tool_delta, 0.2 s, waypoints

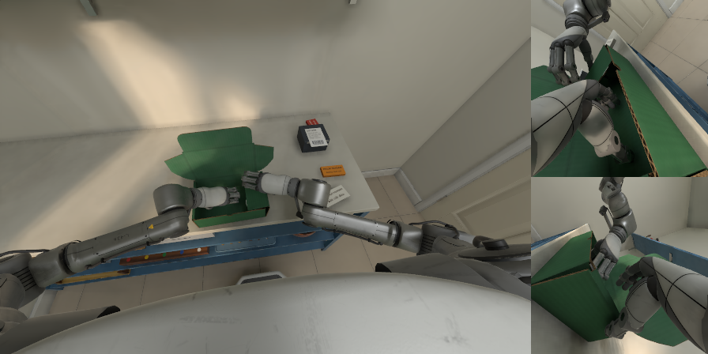R -39 590 369, -51 65 57, -83 -53 -15, 74, tips 10 0 134, 25 91 136, 6 90 135, -11 91 131. L -168 662 324, -4 93 35, -97 5 -24, 92, tips 10 4 133, 23 -105 135, 7 -104 135, -11 -105 131. Base. Head -8 56. Camera 1479, 0 83 56, 100 0 0

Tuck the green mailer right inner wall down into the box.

R500494505509500492493t500501500i500495500m500495500r500495500 L504503510500501499497t500498500i503501500m500500500r500500500 B501500500 E500499
